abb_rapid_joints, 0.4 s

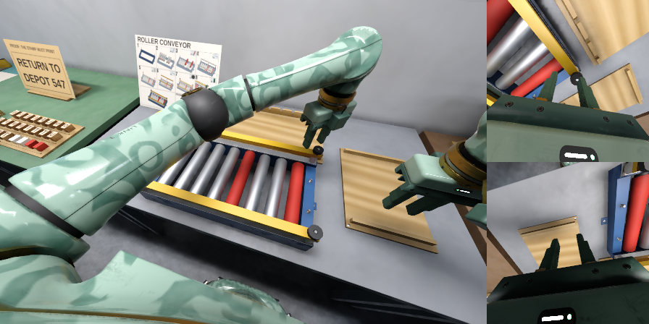R joints 141 55 -126 130 131 -89 92, 399 -244 156, 1 0 -100, 0 100 0, 33. L joints 93 -9 -67 59 118 -133 -28, 550 -71 147, 1 -1 -100, 64 -76 1, 39. Torso joints 250. Base. Head 17 52. Camera 176 21 469, 59 18 -78, 30 -95 0
T_ROB_R: MoveAbsJ [141.3,55.4,-126.5,129.7,131.2,-89.4,92.0], vmax, fine, tool0;
T_ROB_R: g_MoveTo 33.4;
T_ROB_L: MoveAbsJ [93.5,-8.6,-67.4,58.6,118.5,-132.6,-28.4], vmax, fine, tool0;
T_ROB_L: g_MoveTo 38.9;
Set_torso [249.8];
Set_base [0.0,0.0,0.0];
Set_head [17.3,51.7];

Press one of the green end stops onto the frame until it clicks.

T_ROB_L: MoveAbsJ [93.9,14.2,-73.4,86.7,128.5,-130.9,-4.9], vmax, fine, tool0;
T_ROB_L: g_MoveTo 39.1;
Set_base [-0.1,0.0,0.0];
Set_head [17.2,51.7];
